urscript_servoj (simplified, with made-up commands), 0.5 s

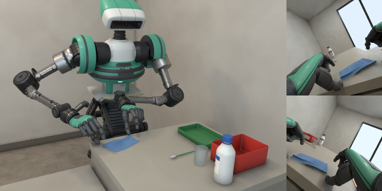R joints -27 59 11 123 56 -4 9, 478 -272 886, 56 37 -74, 75 14 65, 35, tips 20 11 125, 15 80 125, 6 43 74, -9 40 66, -21 39 60. L joints 45 9 -84 107 -39 -92 92, 450 -113 886, 66 -13 -74, -75 -16 -64, 37, tips 19 -10 124, 15 -80 125, 6 -44 75, -10 -40 66, -22 -39 59. Torso joints 238. Camera 1382 -574 1336, -84 46 -28, 47 88 2
right: servoj([-0.4776, 1.0341, 0.1899, 2.1404, 0.9798, -0.0684, 0.1615])
right: rq_move(162)
right: set_thumb([0.020, 0.011, 0.125])
right: set_index([0.015, 0.080, 0.125])
right: set_middle([0.006, 0.043, 0.074])
right: set_ring([-0.009, 0.040, 0.066])
right: set_little([-0.021, 0.039, 0.060])
left: servoj([0.7939, 0.1541, -1.4713, 1.8695, -0.6798, -1.6122, 1.6064])
left: rq_move(158)
left: set_thumb([0.019, -0.010, 0.124])
left: set_index([0.015, -0.080, 0.125])
left: set_middle([0.006, -0.044, 0.075])
left: set_ring([-0.010, -0.040, 0.066])
left: set_little([-0.022, -0.039, 0.059])
set_torso([0.238])

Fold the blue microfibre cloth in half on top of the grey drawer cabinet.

right: servoj([-1.0648, 1.4054, 0.7136, 2.0624, 0.9759, 0.1554, 0.5512])
right: rq_move(142)
right: set_thumb([0.013, 0.008, 0.124])
right: set_index([0.015, 0.079, 0.126])
right: set_middle([0.006, 0.043, 0.075])
right: set_ring([-0.010, 0.040, 0.066])
right: set_little([-0.021, 0.039, 0.059])
left: servoj([0.8002, 0.3051, -1.4051, 2.0749, -0.5769, -1.5821, 1.5894])
left: rq_move(157)
left: set_thumb([0.015, -0.012, 0.124])
left: set_ring([-0.010, -0.041, 0.065])
left: set_little([-0.021, -0.039, 0.059])
